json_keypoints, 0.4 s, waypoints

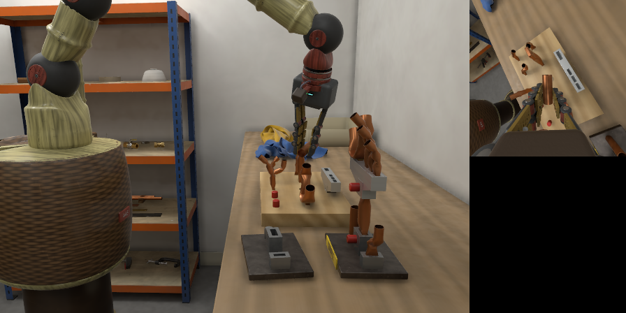R 688 36 158, -11 34 -93, 92 -32 -23, 20. Camera 691 -920 345, -18 96 -22, 98 18 -2
{"arm": {"points": [701.5, -4.7, 269.7, 669.7, 42.5, 162.2, 706.9, 29.5, 153.1]}}

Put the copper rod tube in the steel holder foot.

{"arm": {"points": [685.3, -64.6, 271.8, 670.0, 9.9, 178.4, 681.6, -3.0, 168.4]}}
